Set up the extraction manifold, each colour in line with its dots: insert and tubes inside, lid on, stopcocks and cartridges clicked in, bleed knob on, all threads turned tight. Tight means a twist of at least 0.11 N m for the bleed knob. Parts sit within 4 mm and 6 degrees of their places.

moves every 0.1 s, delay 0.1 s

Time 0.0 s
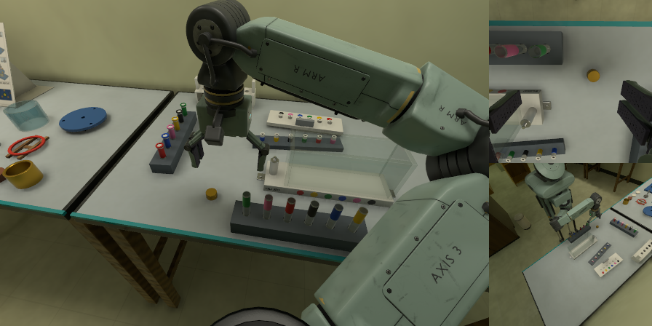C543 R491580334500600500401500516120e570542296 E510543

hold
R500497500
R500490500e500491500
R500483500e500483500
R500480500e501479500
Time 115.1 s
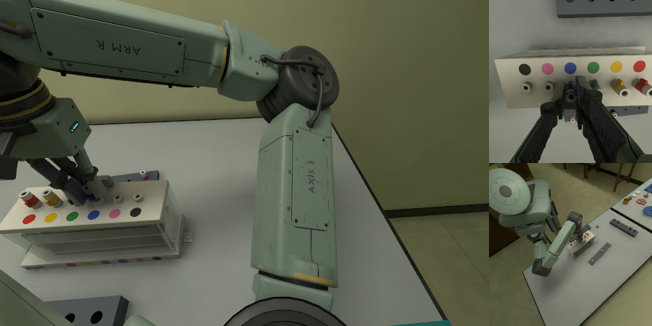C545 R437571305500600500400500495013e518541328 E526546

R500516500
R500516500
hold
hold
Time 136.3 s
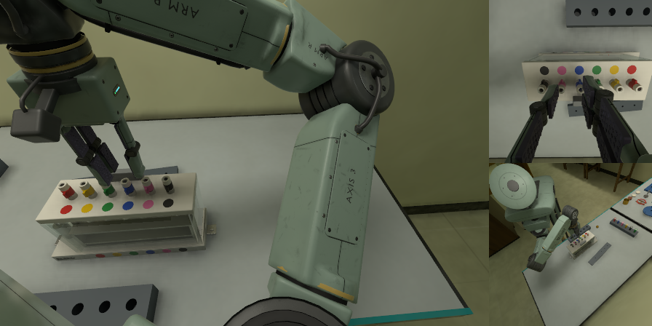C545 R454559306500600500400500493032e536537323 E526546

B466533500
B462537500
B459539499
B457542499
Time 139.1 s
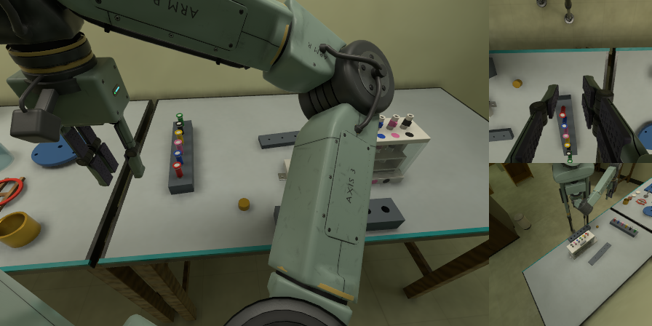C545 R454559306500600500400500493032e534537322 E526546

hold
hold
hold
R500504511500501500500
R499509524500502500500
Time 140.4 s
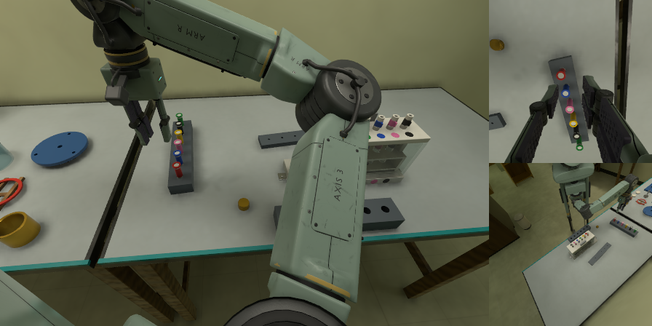C545 R452575347501600499400501505032e534545326 E526546

R497524562501505501500e484502506
R497524561502505501500
R497523556502505500500
R497521549502504500500
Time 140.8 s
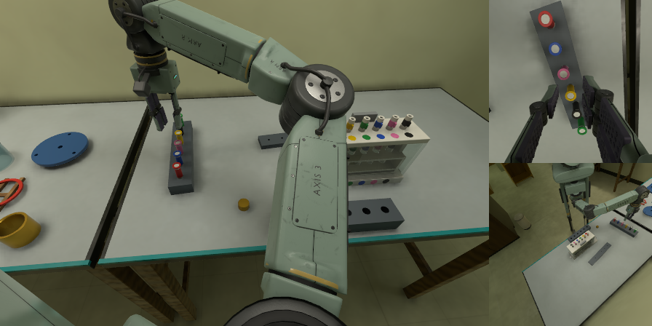C545 R450586372500600499401500512032e527547329 E526546

R497517540501504500500
R498514531
R499508517
R499503506
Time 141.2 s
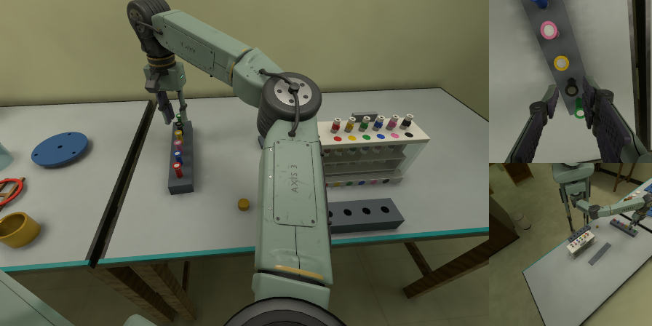C545 R449593388500600499401501516032e516552332 E526546

hold
R499499500501501500500
hold
R500500500
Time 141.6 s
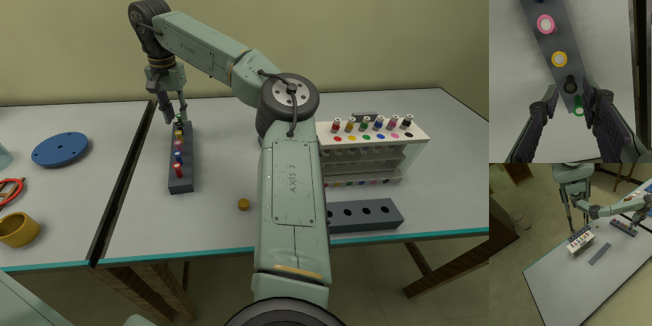C545 R449593388500600500401500517032e516552332 E526546

R500502500
R501510500
R501519500
R501524500
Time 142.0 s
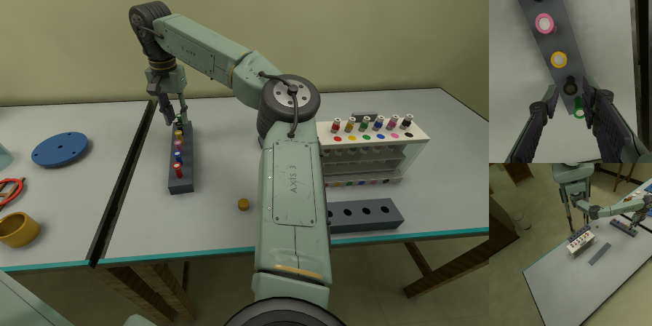C545 R449597388500600500401500517032e518554332 E526546

R500524500500500501477
R500517500
R500509500
hold
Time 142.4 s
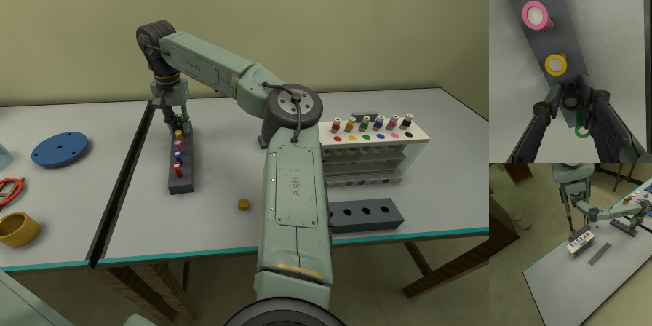C545 R449604388500600500401500517022e519557333 E526546

hold
hold
R499493500
R499486500
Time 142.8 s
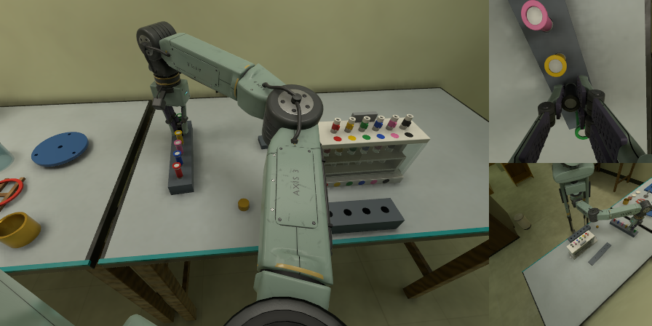C545 R449604388500600500401500517017e520558333 E526546

R499480500
R500477500500501500500
R504475501500502500500
R510474501500503500500
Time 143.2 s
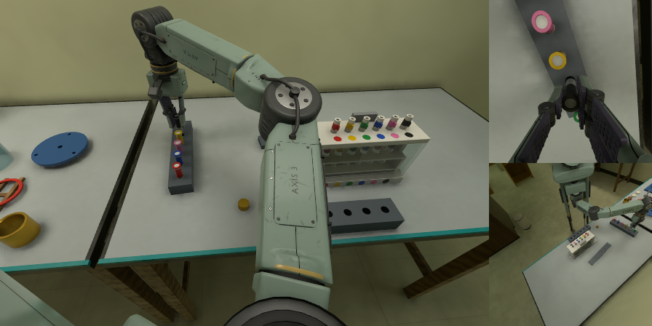C545 R449595388499600500402500518017e518554332 E526546

R519474499500503500500
R528474497500503499500
R537474494500504500500
R543475492500504500500
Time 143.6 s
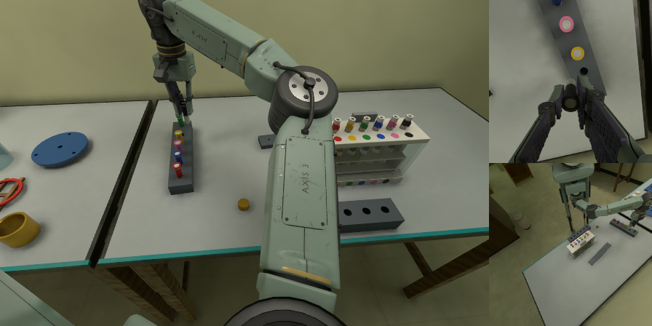C545 R458585388500600500403500522017e522549330 E526546

R552475490500505500500
R556476488499505500500
R561477487499505500500
R564477487499505499500
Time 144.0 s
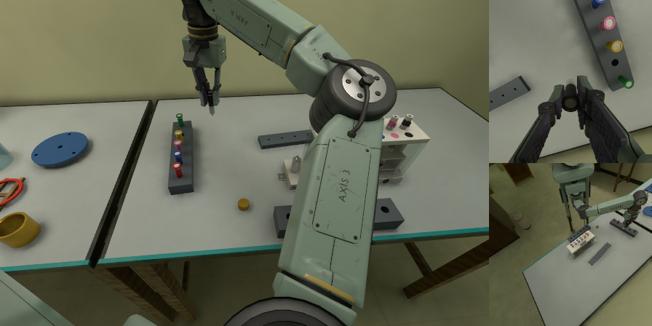C545 R479575383499600501404499529017e538544324 E526546

R568477486499505499500
R569478486499505500500
R572480486499505500500
R575480485500505499500
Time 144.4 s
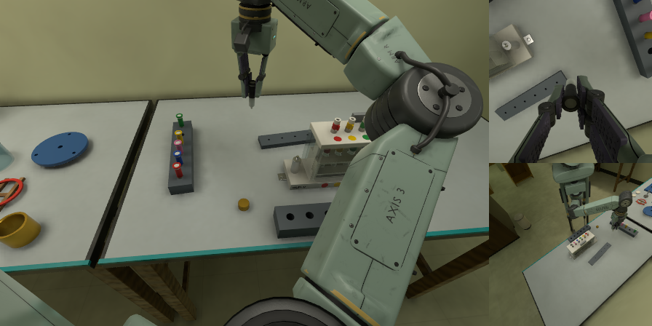C545 R512564377499600500407499537017e560540310 E526546

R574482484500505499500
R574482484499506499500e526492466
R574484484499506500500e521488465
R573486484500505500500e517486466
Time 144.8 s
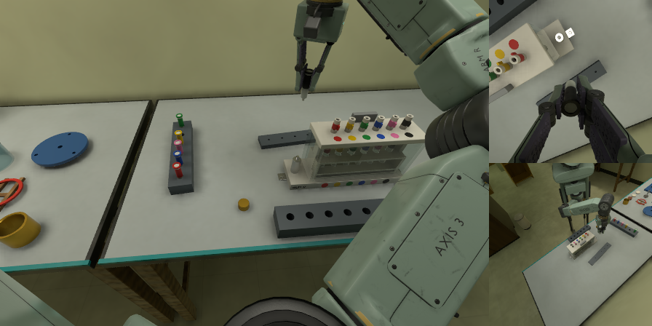C545 R539557372500600500410500543016e569538299 E526546

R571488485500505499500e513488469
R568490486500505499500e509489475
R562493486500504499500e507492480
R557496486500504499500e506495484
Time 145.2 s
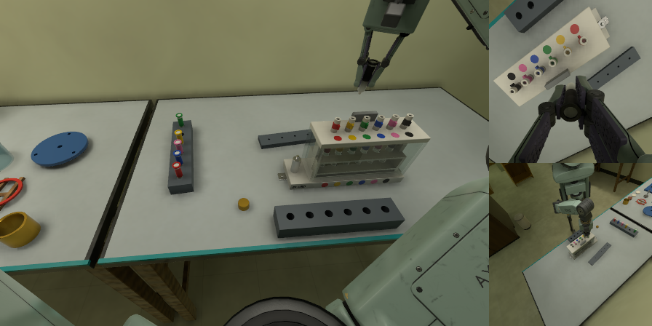C545 R568552366499600500413499549015e575533287 E526546

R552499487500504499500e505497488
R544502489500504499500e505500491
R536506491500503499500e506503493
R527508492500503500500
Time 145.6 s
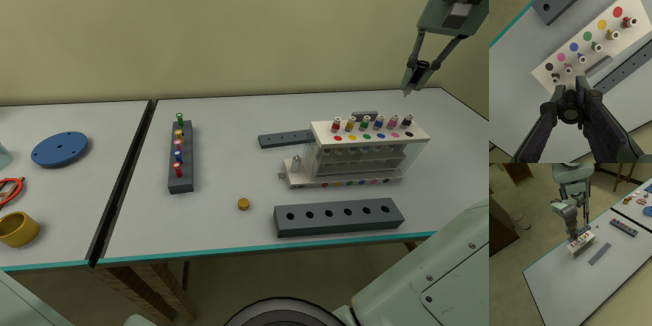C545 R588552361500600500416500554013e578532281 E526546

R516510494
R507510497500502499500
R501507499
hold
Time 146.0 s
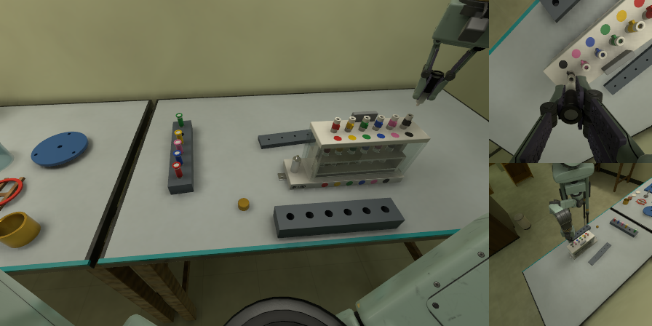C545 R594556359500600500417500556013e580534278 E526546

hold
hold
R500502501500500501500
R500504502
R500507502
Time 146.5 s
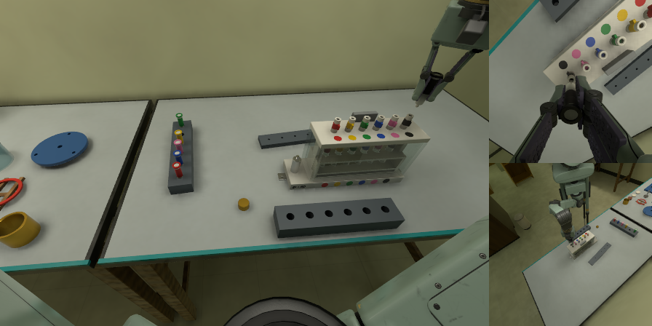C545 R594557359500600500418500557013e581534278 E526546

R500510501
R500515499
R500517499
R500511500
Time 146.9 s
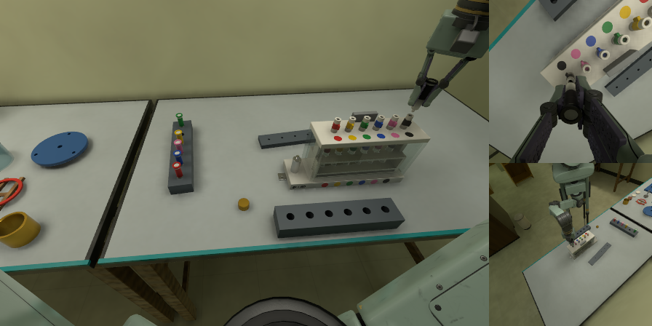C545 R594561359500600500418500557013e582536277 E526546

R500505500
hold
hold
R500502501
R500500501
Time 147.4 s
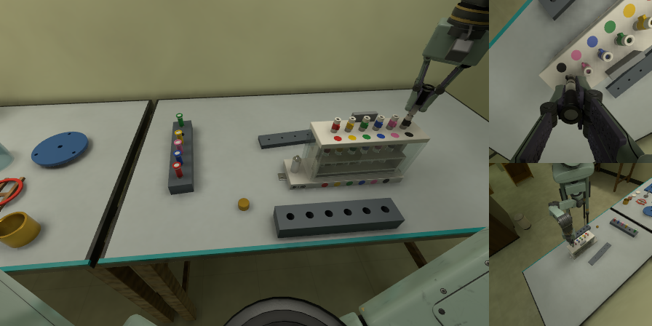C545 R594563359500600501418499557013e583537276 E526546

hold
hold
R500500500500500500490
hold
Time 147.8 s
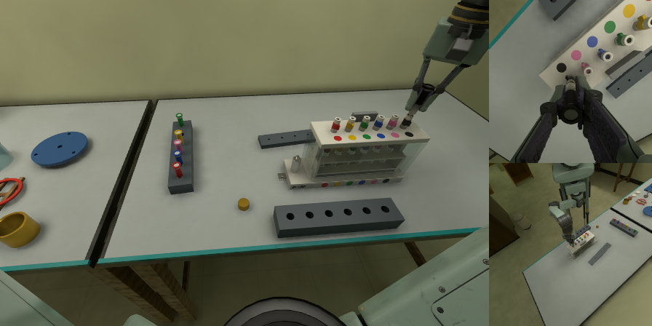C545 R594563359500600500418500557013e583537277 E526546

hold
hold
hold
R500502500
